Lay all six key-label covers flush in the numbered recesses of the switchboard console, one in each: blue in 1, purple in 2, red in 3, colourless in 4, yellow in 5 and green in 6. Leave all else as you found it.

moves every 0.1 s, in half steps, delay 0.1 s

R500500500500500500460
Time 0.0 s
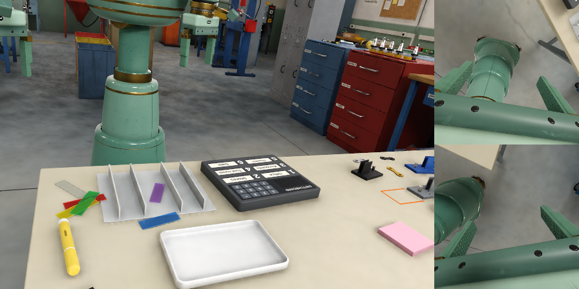C523 R397556418500600500448500415110e374432414 L492548491500600500448501415110e491504562

R507506496500500500460 L509500506
R521516491500500502460 L523498516
R540530481501500504460 L542498529
R556542473504500507468 L561500542
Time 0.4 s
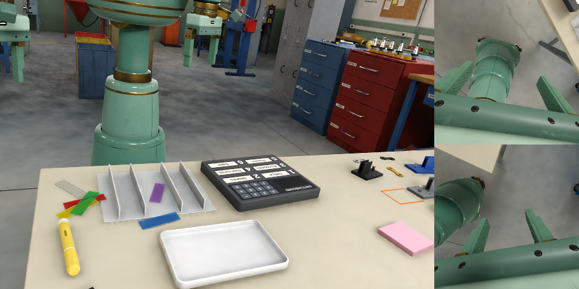C523 R400558417499600500448499415047e373435414 L496548493500600500448500415110e492504564

R570552466507502512500 L577500553
R580560463507502514500 L586500559
R584564462509500513500 L593502565
R586564462509500513500 L593502565
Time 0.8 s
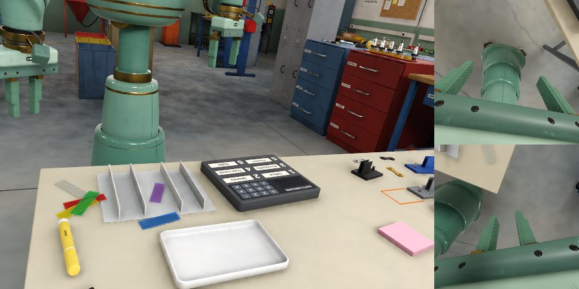C523 R416571409491599506447500415029e375458419 L513548505501600500448500415110e500504574

R584560462507502514500 L589500562
R575556463505502514500 L583500556
R566550467501500511500 L570500549
R553542472500500508500 L558500540
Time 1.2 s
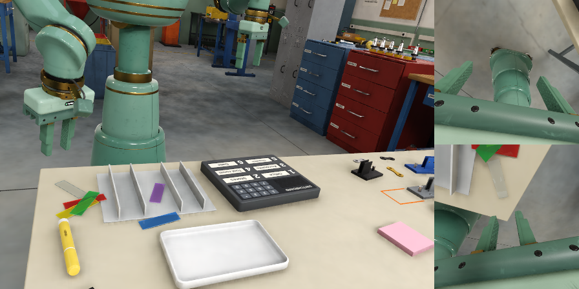C523 R434584401482597514446502416029e396481424 L533548519500600500448500415110e509502586

R536534478499500506500 L544498532
R520526487 L528500521
R508516492 L515500512
hold
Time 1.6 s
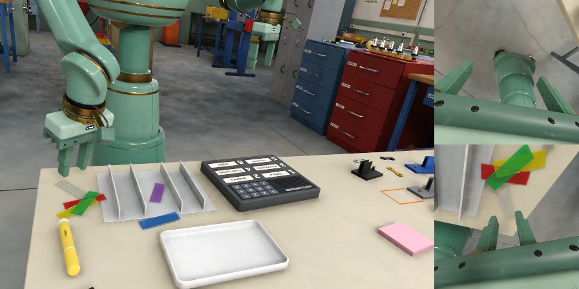C523 R442591398478596515446501416029e417488429 L542548525500600500448501415110e513499590

R499502498
hold
hold
hold
L500498500
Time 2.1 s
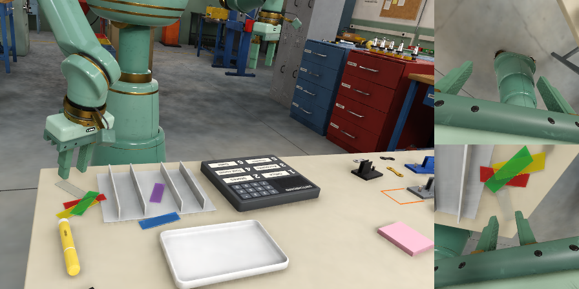C523 R442592398478597514446500416029e419489430 L542548525501600501448501415110e513499591

R498498500e489502493 Le505504503
Re480506489 Le507510504
R500498500e478510488 Le506514501
Re478510488 Le506516501
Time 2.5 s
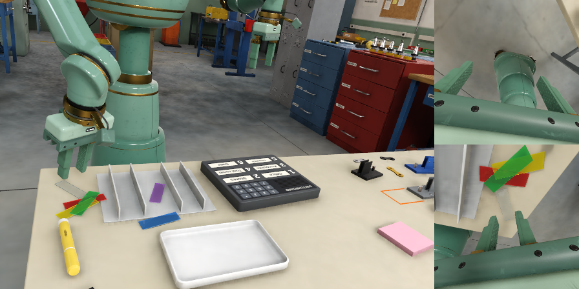C523 R441592397478597513446500416029e417489429 L542548525501600500448501415110e514500591

Re476510488 Le508518500
Re474512487 Le508520500
Re475514485 L500498502e510522501
Re475514485 Le512524501
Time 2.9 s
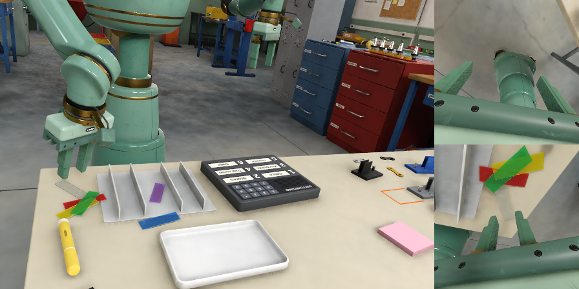C523 R441591397478597513446499416029e411492426 L542548525501600500448501415110e516504591

Re475516485 Le515524500
Re475516483 Le519524499
Re475516483 Le523524500
R500498500502500500500e477516484 Le527524501
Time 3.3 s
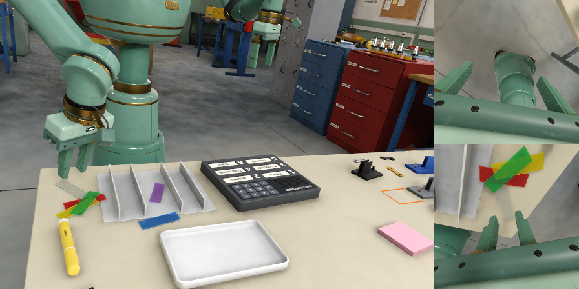C523 R441591397478597513446499416029e405495423 L542548525501600500448501415110e519509591

Re478516482 Le531520502
Re479516484 Le534518503
R500500502e479516484 Le536514503
Re481516485 Le538512504
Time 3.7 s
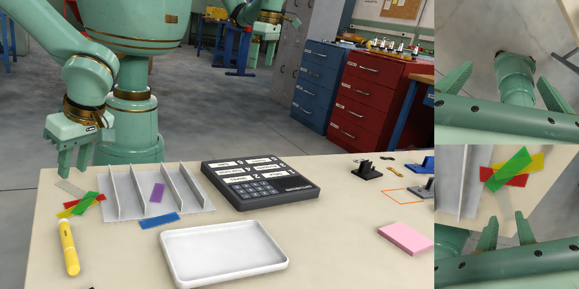C523 R442591397478597513447500415029e400499419 L542548525501600500448501414110e525514592

Re483516485 Le538508504
Re485514486 Le538506504
Re487514486 Le537506501
Re487514486 L500500502e537504501
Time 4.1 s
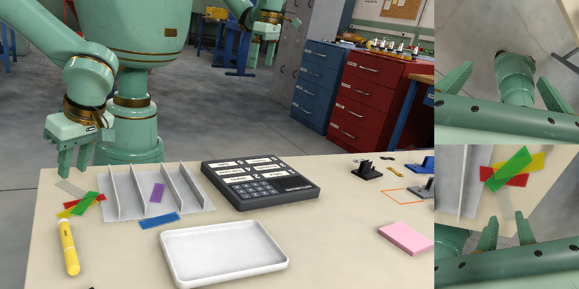C523 R441591397478597513447500415029e396502416 L542548525501600500448501414110e534516592

Re487514486 Le535504501
Re489514487 Le535504499
Re489514487 Le533502498
Re490512489 Le532502498
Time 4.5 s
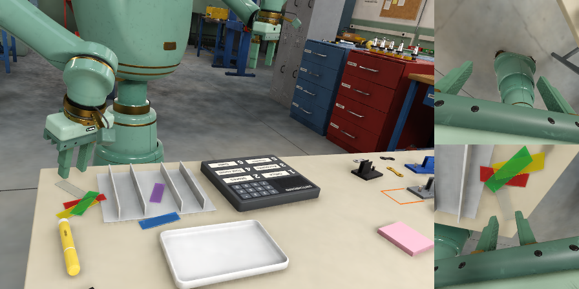C523 R442591397478597513446500416029e393505413 L542548525501600500448500414110e541517593

Re492510490 Le530502497
Re492512490 L500500502e528502497
R500500500e492512490 Le528502497
Re494510490 Le526504494
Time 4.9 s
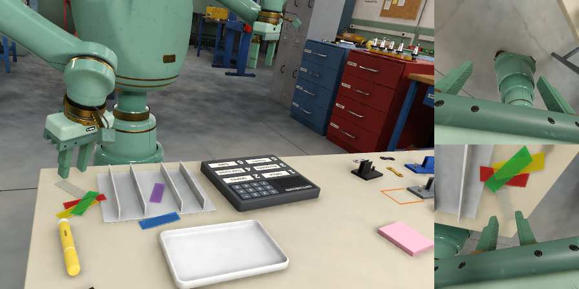C523 R441591397478597513447500415029e391507410 L542548525501600500448500415110e548518592

Re494510490 Le524504494
Re496508493 Le522502495
Re497506495 Le516502496
Re497506495 L500500502e511502497
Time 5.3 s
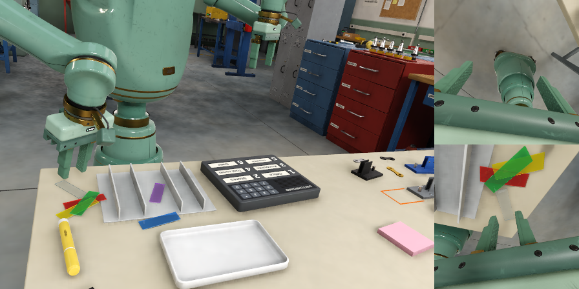C523 R442591397478597513447500415029e389509408 L542548525501600500448500414110e554519591

R498502500e499506496 L500502502e511502497
Le507504496
R500502502
Re500502498 Le505500497
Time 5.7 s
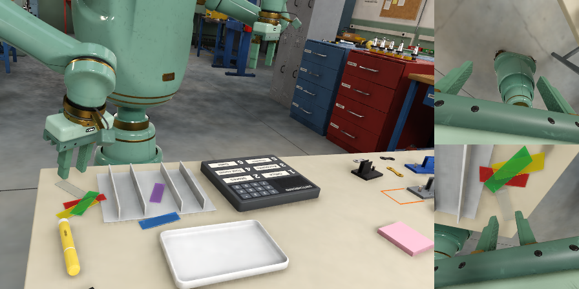C523 R442591397478597514447500415029e389510407 L542548525501600500448500414110e556519591

hold
L500502500
hold
hold
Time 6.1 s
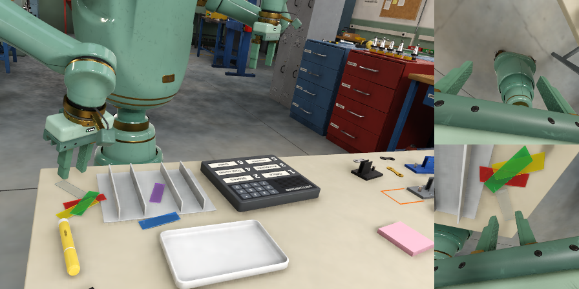C523 R441592397478597514447500416029e389510407 L542548525500600500448500414110e557519590

R495516505
R490532508
R487536509
R488534507
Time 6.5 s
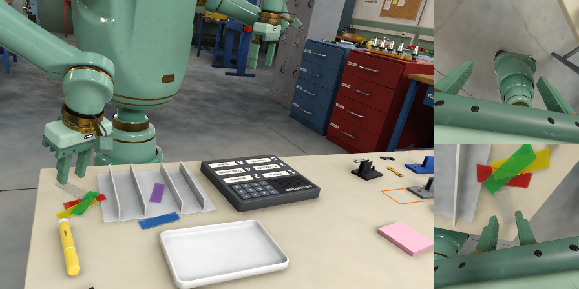C523 R440596398478597514447500415029e389511407 L542548525500600500448500414110e557519590

R490524506
R495512503
R498506501
hold
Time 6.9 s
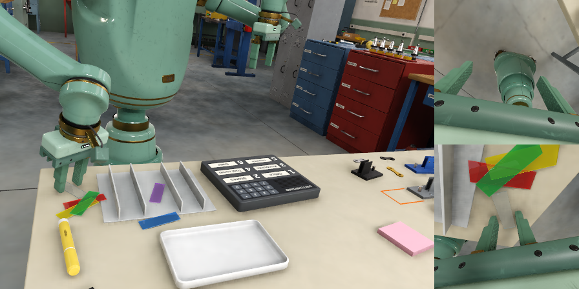C523 R438601399478597514447500415029e389513408 L542548525501600500448500415110e557519590

hold
R500502502500500500487
hold
R500502500
hold
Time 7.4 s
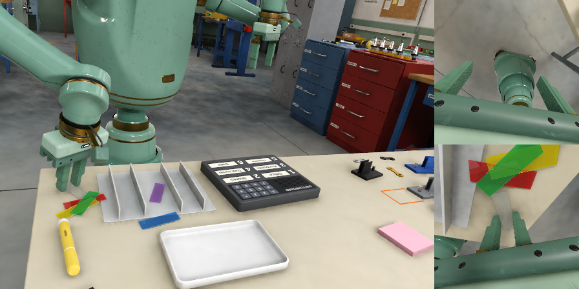C523 R438601399478597514447500415021e389513408 L542548525500600500448500415110e557519590

R500502500500500500494
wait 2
R500492500
R500480500
R500466500
R503456503
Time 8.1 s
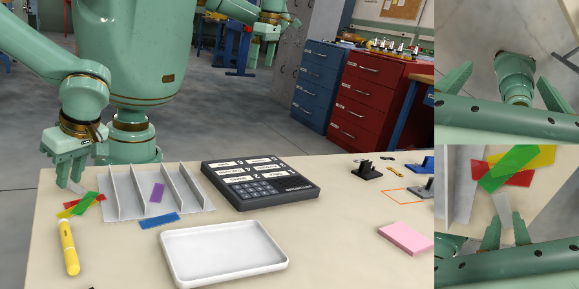C523 R439598399478597513447500415021e388512408 L542548525500600500448500415110e557519590

R524456510500496500500
R551464517500490500500
R582480527499476498500
R605494535495460495500
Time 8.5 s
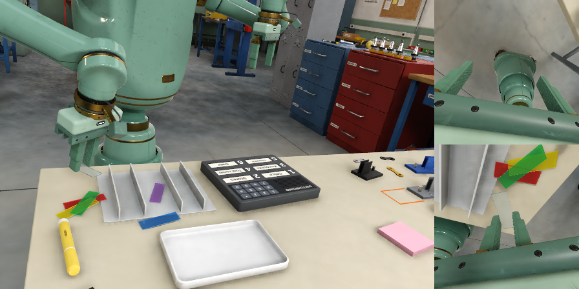C523 R447589402478597512452500412021e390511407 L542548525501600500448500414110e557519590

R616500538494452492500
R618502538494450492500
R618500538496450493500
R620500539496450491500
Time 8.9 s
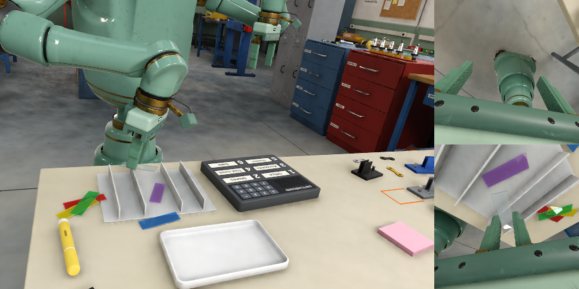C523 R472589410480598500486498401021e408528407 L542548525501600500448500415110e557519590

R620500539497450489500
R618500540499450489500
R612500539499454489500e591534540
R606502537498458491500e584530544
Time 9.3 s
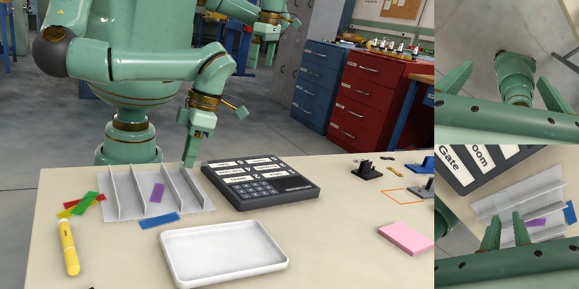C523 R499589419488599493524496403021e431537412 L542548525501600500448500414110e557519590

R589502533500466494500
R570504526501478494500
R547506516501490496500
R526510511
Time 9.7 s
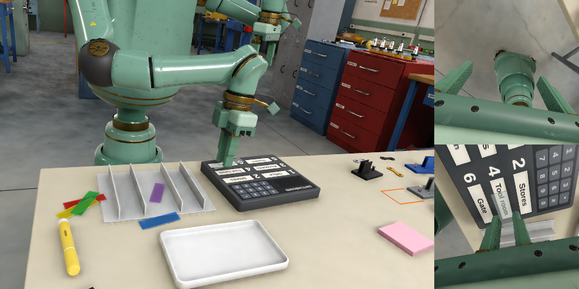C523 R518589425494599491545495411021e448541421 L542548525501600500448500414110e557519590

R511508505500500498500
hold
hold
hold
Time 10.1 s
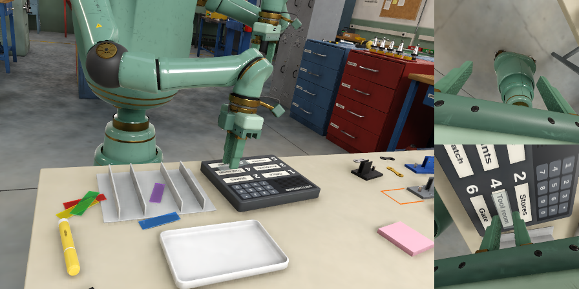C523 R520591426495599491545494411021e451542423 L542548525500600500448500415110e557519590

R496506501
R494512499
R496512499499500498500
R498508500
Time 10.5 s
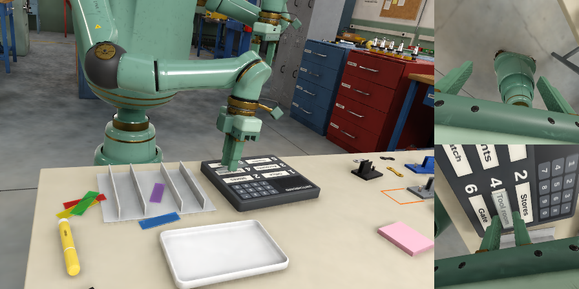C523 R520592426495599491545494411021e451543423 L542548525500600500448500414110e557519590

R498504501500500500500
R496502501
R495502503
R496502501500500502500
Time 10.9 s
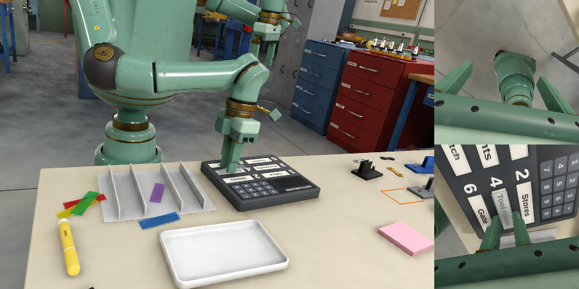C523 R519593426495599491545494411021e450543423 L542548525500600500448500414110e557519590

R496502499502500507500
R496502499505498512500
R498502500502498509500
R498502500499500506510
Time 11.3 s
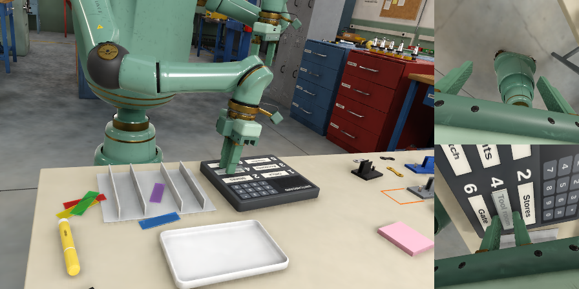C523 R519594426490599493546498411021e452543424 L542548525500600500448500414110e557519590

R498500500500500502508
R500500500500500500500
hold
hold
hold
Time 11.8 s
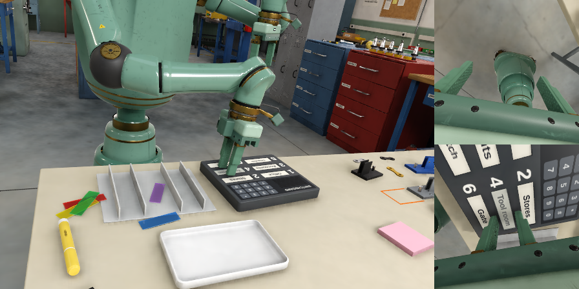C523 R519594426488599492546499411029e453542424 L542548525500600500448500415110e557519590

hold
R500492500
R494486499
R471478484500494500500
R444474467500486502500
R416482450500470502500e417496460
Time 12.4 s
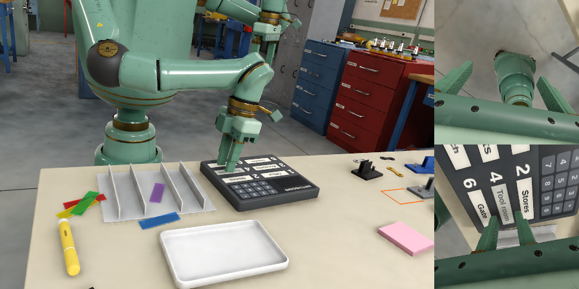C523 R516591424488599492548498412029e450541422 L542548525500600500448500414110e557519590

R395494436500454502500e392498462
R385498432499448504500e380492467
R385498432499446504500
R386500430499446504500
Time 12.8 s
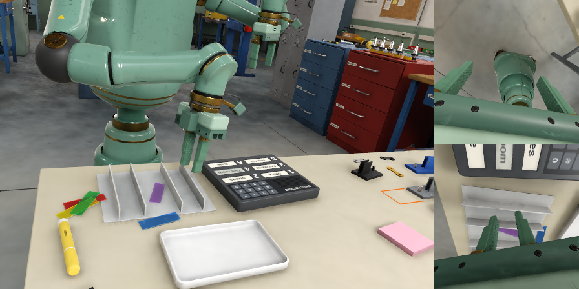C523 R495589412490599487572498430029e428540414 L542548525500600500448500414110e557519590

R388500430497446503500
R389500433497448503500
R394500438497450503500
R409500446498460501500
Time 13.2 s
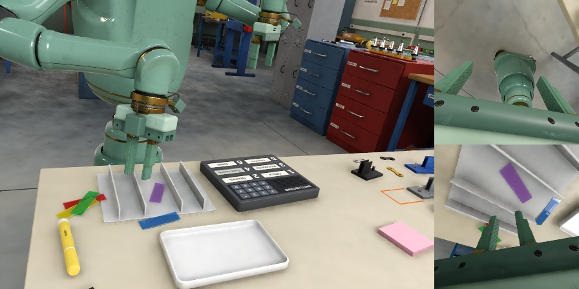C523 R470589396494598482594499465029e401530410 L542548525500600500448500415110e556519590

R428500457498472501500
R452504471500484500500
R471506482
R486504490500500500500
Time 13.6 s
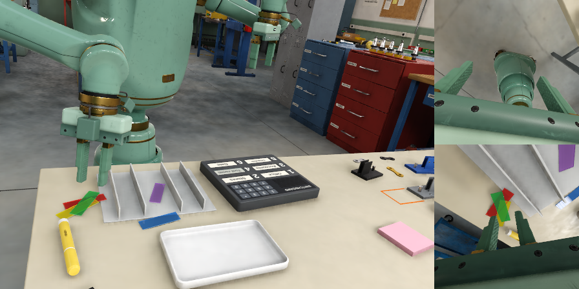C523 R454590387498598480599499488029e387513409 L542548525500600500448500414110e556519590

hold
hold
hold
R499516498
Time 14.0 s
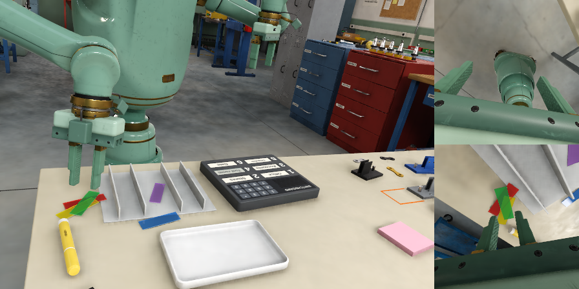C523 R452591385498598480599499488029e386511409 L542548525500600500448500415110e557519590

R498532493
R498538493
R498536493
R499524496e502528509
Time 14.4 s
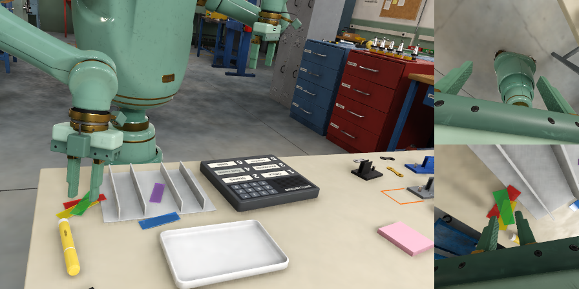C523 R452597384498598480599500488029e387516410 L542548525500600500448500415110e557519590

R500510498
R498504500
hold
hold
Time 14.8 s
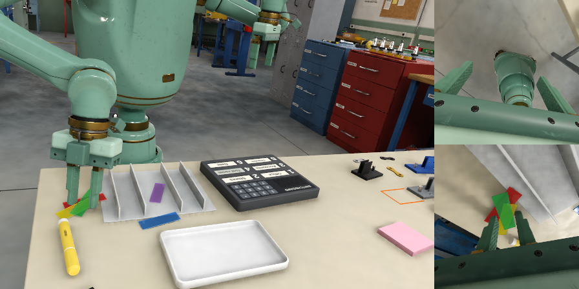C523 R452600383498598480599499488029e387520411 L542548525501600500448500414110e556519590

R500502500500500500487
hold
hold
hold
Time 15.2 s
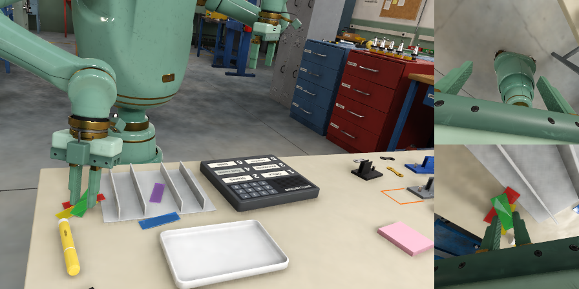C523 R452600383498598480599499488020e387520411 L542548525500600500448500415110e556519590

hold
R498504501500500502495
hold
hold
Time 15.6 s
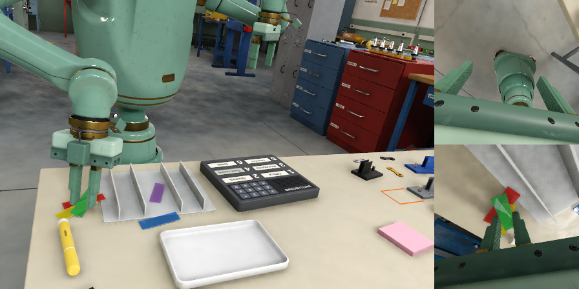C523 R452600383498598479599500488020e387520411 L542548525500600500448500415110e556519590

R498494501
R498482501
R500466500
R502458500
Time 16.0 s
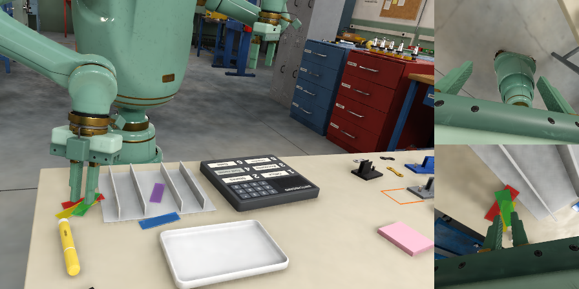C523 R451597383498598480599500488015e387518410 L542548525500600500448500415110e556519590

R501472502
hold
R500500500
R500500500500500500512
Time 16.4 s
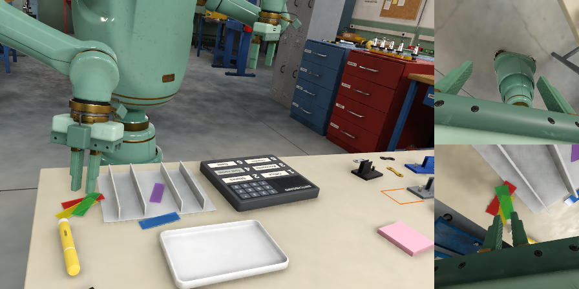C523 R452592384498598480599500488015e386514409 L542548525500600500448500414110e556519590

R500500498
R500504494
R501510488
R502516486500498500500
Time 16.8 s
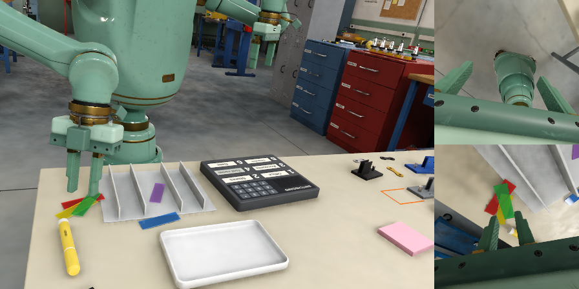C523 R452593382498598480599500488027e387515409 L542548525501600500448500414110e556519590

R501520490
R500520492
R500516494
R499514496
